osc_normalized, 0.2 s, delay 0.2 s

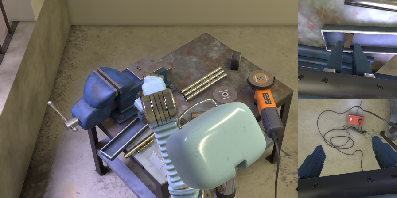R 451 21 775, 0 0 -100, 0 100 0, 94. L 238 644 506, 0 29 -96, -100 1 0, 22. Camera -528 -399 1916, 42 56 -72, 76 -65 -6

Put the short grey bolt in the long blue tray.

[0.000, 0.000, 0.000, 0.000, 0.000, 0.000, -1.00, 0.039, 0.049, 0.258, -0.014, -0.004, -0.083, 0.52]
